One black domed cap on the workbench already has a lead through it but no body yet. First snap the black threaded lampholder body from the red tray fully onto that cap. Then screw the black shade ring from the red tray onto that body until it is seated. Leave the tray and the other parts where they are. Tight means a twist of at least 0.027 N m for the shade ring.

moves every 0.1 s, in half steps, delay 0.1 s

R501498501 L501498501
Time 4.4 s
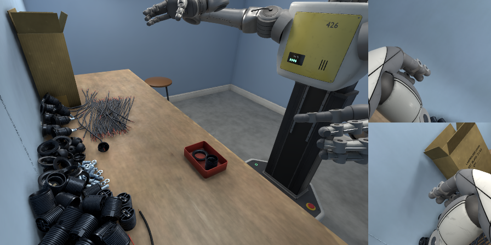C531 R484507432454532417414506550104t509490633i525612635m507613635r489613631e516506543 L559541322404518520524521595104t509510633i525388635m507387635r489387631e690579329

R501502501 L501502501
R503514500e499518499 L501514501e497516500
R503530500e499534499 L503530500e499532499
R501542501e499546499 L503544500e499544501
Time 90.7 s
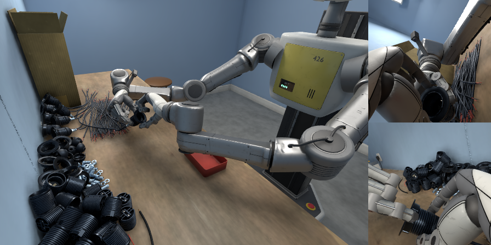C531 R460593406567556452452484414017t515526634i517571635m507548568r489546560e518585470 L466587405429566522529557424039t512488634i516414635m507452580r489457572e587571340

Rt506539485 Lt500501500i500505500
Rt506539485 Lt499500500i500503500
Rt506539484 Lt500498500i501504500m500500497r500500497
Rt506539484 L503498500499500501500t500495500i500503500
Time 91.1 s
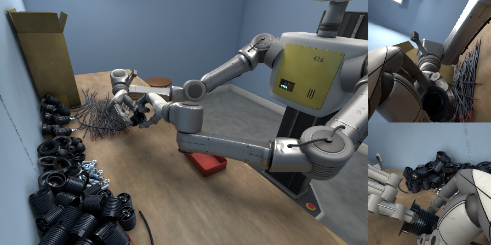C531 R460593406567556452452484414017t515526634i517571635m507548568r489546560e518585470 L466587405429566522529557423036t512488634i516418635m507453580r489457571e587571341

Rt506539485 L503498500475522509500t500494500m500500496r500500497
Rt506539485 L503498500445550516500i500503500m500500497r500499497
Rt506539485 L503498500429564520500i500504500m500500497
Rt506539485 L504498499425568522500r500499498
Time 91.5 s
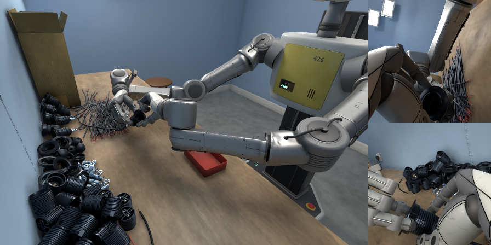C531 R459593406567556452452484414017t515526634i517571635m507548568r489546560e518585470 L466587405428566522498529404034t513486634i516418636m507453575r489456567e581562344

Rt506539485 L504496499425568522500t500495499
Rt506540485 L504496499427568520500t500495499
Rt507540485 L504496499425568519500
Rt507540484 L504496499424568521500
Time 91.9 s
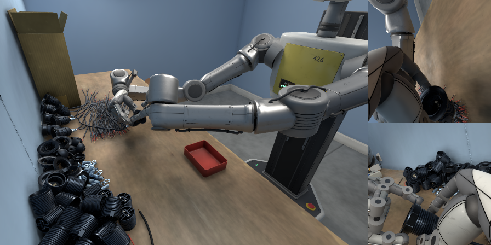C531 R460593406567556452452484414017t515526634i517571635m507548568r489546560e518585469 L466588405428565523455480413034t513486634i516419636m507453574r489455566e573550354

Rt507540484 L504496499424568521500
Rt507540484 L504496499424566521500
Rt507540484 L504494499422566522500
Rt507540484 L504494499424568523500
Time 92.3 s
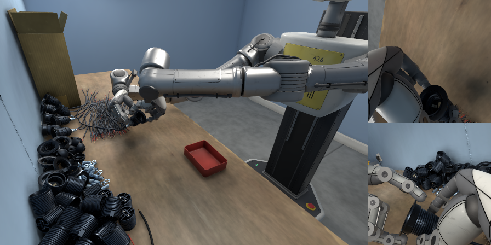C531 R459593406567556452452484414017t515526634i517571635m507548568r489546560e518585469 L466588404428566522430432478033t513485634i516419636m507453574r489455566e566533371

Rt507540484 L504496499425568522500
Rt507540484 L504496499425566522500
Rt507540484 L503496500434558519500
Rt507540484 L503494500448546516500t499497500i501505499
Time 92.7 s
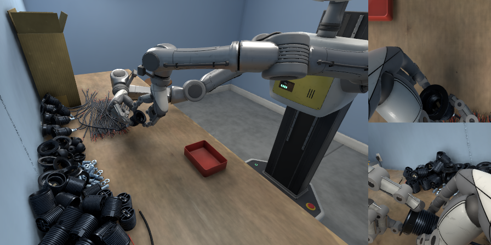C531 R460593406567556452452484414017t515526634i517571635m507548568r489546560e518585469 L466588404428566523445427541033t513485634i516418636m507453574r489455566e566524374

Rt507540484 L504496499456538513500t499497500
Rt507540484 L504496496458536512500t499497500
Rt507540484 L504496499458538512500t499496500
L504496501458538512500t499495500
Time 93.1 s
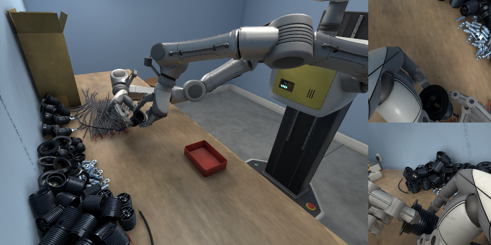C531 R460593406567556452451484414017t515526634i517571635m507548568r489546560e518586469 L466587404428566522470442576034t513486634i516419635m507453574r489455566e567516376

L503496500458538512500t499495500
L503496500459538513500t499496500
L504496499459538513500t499496500
L504496499459536513500t499496500
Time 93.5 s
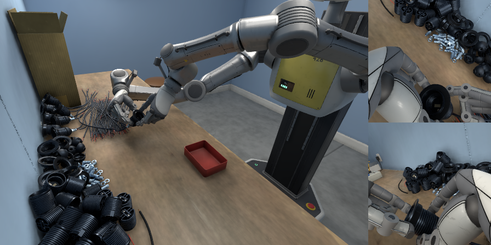C531 R460593406567556452451484414017t515526634i517571635m507548568r489546560e518585469 L466587404428566523504472596033t513485634i516419635m507453574r489455566e568507380

Rt506535488i505466485r500501500 L503496500458536512500t499496500
Rt505530490i504470487 L504496501458536512500t499496499
Rt506529491i504471488 L504496501472524509500t499496499
Rt505521495i501478493m500501499r500500499 Lt499496499
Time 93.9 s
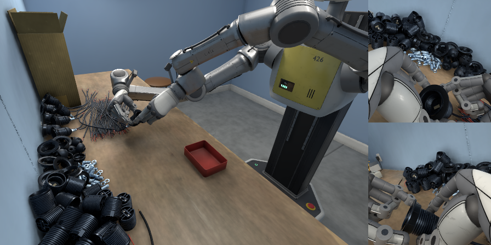C531 R460593406567556452451484414017t515526634i522571635m507548568r489547560e518585469 L466587404428566522529500596033t513486634i516420635m507453574r489455566e569503386

Rt505521494i498476491 Lt499496500i501502500
Rt506527492i499473489 L503498497500500500500t499496500
Rt507532490i503470488m500500501r500500501 Lt499496500
Rt507536488i506467486 Lt498497499i500504499
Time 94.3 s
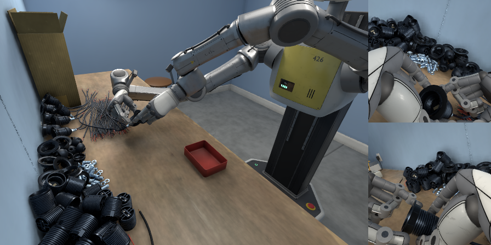C531 R460593406567556452452484414018t514525634i517570635m507549567r489547559e518585469 L465587404429566522530500595033t513485634i517419636m507453574r489455566e569503386

Rt508539485i506463482 Lt498497499
Rt508539484i503460479 Lt499496500
Ri505461480 Lt498496500
Rt508540484 Lt498496500
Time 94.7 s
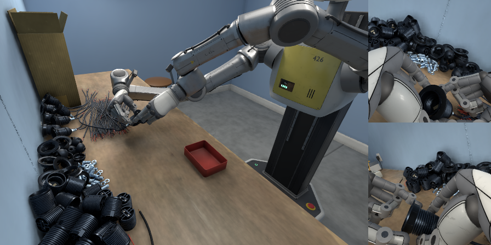C531 R460593406567556452452484414018t515526634i517570635m507549568r489547560e518585469 L465587404429566522530500595032t513485634i516419635m507453574r489455566e569503386

Lt498497500
Lt499498500i500503500
Lt499499500i500501500
Lt500500499i500500499
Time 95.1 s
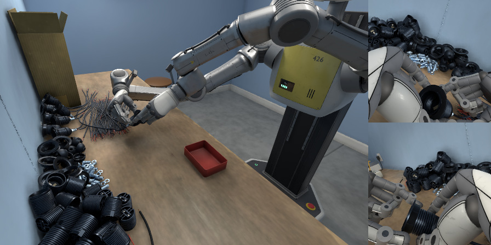C531 R460593406567556452452484414018t515526634i517570635m507549568r489547560e518585469 L465587404429566522530500595033t513485634i516419636m507453574r489455566e569503386

Lt500501500i500500499
Lt500501500i500499500
Lt500501500
Lt499503500i500498500
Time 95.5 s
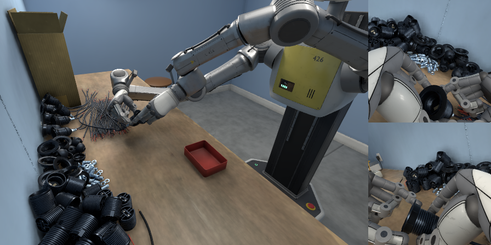C531 R460593406567556452452484414018t515526634i516570635m507549568r489547560e518585469 L465587404429566522530500596035t513486634i516416635m507453574r489455566e569503386

Rt508538485i507464483 Lt499506500i500493500m500500502r500500501
Rt507530490i505471488m500500499r500500499 Lt498508500i500487500m500500504r500501503
Rt506522494i503478493m500500498r500501498 Lm500500504r500501504
Rt506518495i502482494m500500499r500500499 Lt500503500i500496500m500500503r500501504
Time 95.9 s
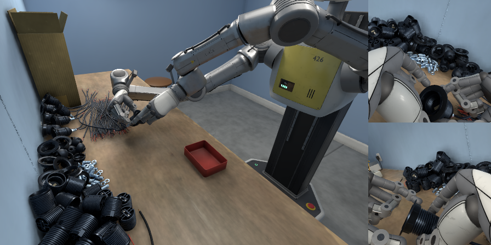C531 R460593406567556452452484414018t515526634i516571635m507549567r489547559e518585469 L466587404428566522530500596049t511494634i516404635m507453578r489456568e569503386

Rt506519495 Lm500500502
Rt506519496i503481494 L506496500t500501500i500499500
Rt506518496m500500501r500500501 L514488497t500501500m500500501
Rt506519496 L527476493503498500500
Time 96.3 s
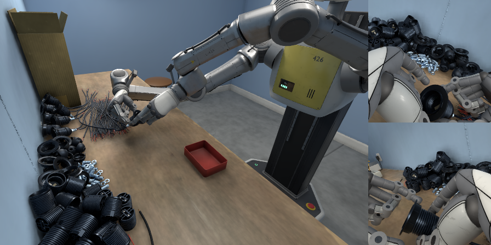C531 R459593406567556452452484414019t514526634i516571635m507549567r489547559e518585469 L466587404429566522530500596050t511495634i516403635m507453580r489457571e569502386

Rt506519495 L545462485511490497500
R504496499501502501500t506519495 L559452480520482494500
R496500487507506504500t506519495 L563458478524478493500
R487506476513512507500t506519496 L563468478525476491500
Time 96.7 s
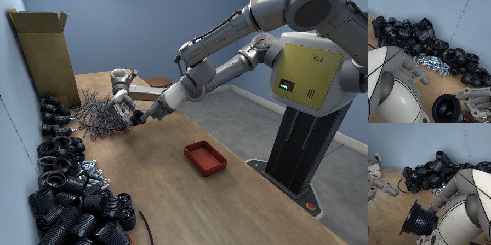C531 R459593405566558452450485415018t515526634i516571635m507549567r489547560e518585469 L478578400428566522518488598051t511495634i516403635m507453580r489457571e575491378

R481510470516516510500t506519496e501494484 L562476477528476491500
R481510470517518511500t506523494i504477492e504496482 L559480474528474491500
R483508469517518511500t506525493i504475491 L559484474527474490500
R483508469517516511500t506527492i505473490 L561484475527476490500
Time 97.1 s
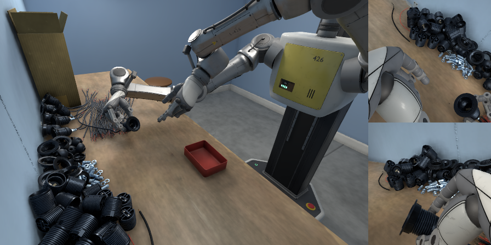C531 R454596399557567452442491419018t515526634i516571635m507549567r489547560e519585466 L488574395428566522501470595051t511495634i516403635m507453580r489457571e580486370

R481510468517516511500t507531490i506470488 L561484475528476491500
R481508468517518511500t507535487i506466485 L561484475528476491500
R483508469516518513500t507539485i507463483 L561486475527476490500
R481508470516518513500t507540484i508461481 L556486477525476491500
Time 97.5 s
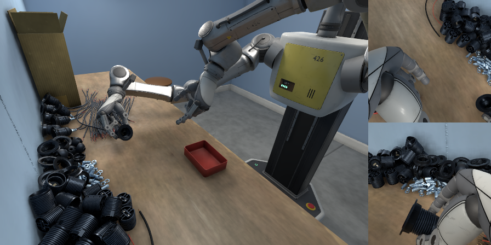C531 R448600392544578455432497427017t515527634i517571635m507549567r489547560e519584463 L503571390428566522480450584051t511495634i516403635m507453580r489457571e589481356

R483510469516516510500t507539484 L537490486517484494500
R481508468516516510500t507539484
R481510468517516511500e494480489 L504498499
R483510469517516511500e494480492
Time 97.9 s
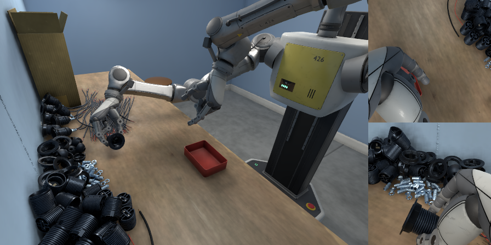C531 R444602386535585460424500434017t515527634i516571635m507549567r489547560e519582460 L507570388428566522473445579051t511495634i516403635m507453580r489457571e592481351

R490504482510512507500
hold
Rt506537486i507463483
Rt506529491i506469488m500500499r500500499
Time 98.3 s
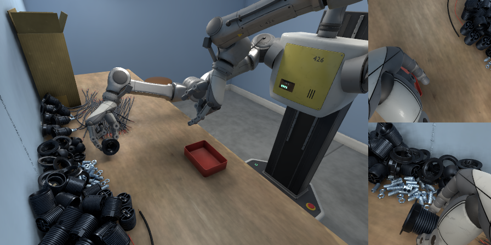C531 R441604383529588463420501440017t515527634i516571635m507549567r489547560e519580459 L507569388428566522473445579051t511495634i516403635m507453580r489457571e593481351

Rt505521494i504477492
Rt504517496i503481494
Rt504518496
Rt504518495m500500501r500500501 L501500499
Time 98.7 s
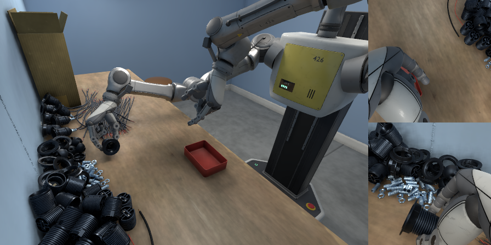C531 R441604382529588463420501440019t514526634i516571635m507549566r489547559e519580459 L507569387428566522473445579051t511495634i516403635m507453580r489457571e593481351

hold
hold
hold
hold
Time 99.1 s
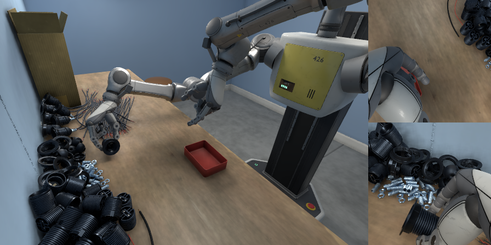C531 R441604383529588463420501440018t515526634i516571635m507549567r489547560e519580459 L507570387429566522473445579051t511495634i516403635m507453580r489457571e592481351

R503508497506496506500
R504518496509494508500
R504516496506496506500e494492506
R504510499e493494510
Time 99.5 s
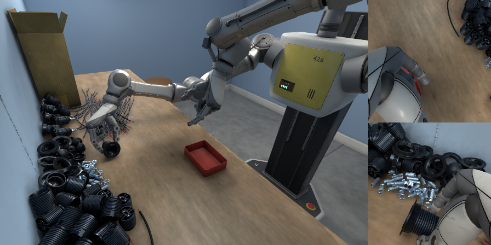C531 R441607382527591467422501437018t515526634i516571635m507549567r489547560e519580459 L507570387428566522473445579051t511495634i516403635m507453580r489457571e592481351

R503506503
R503502503
R503500500
Rt503514497i502486496
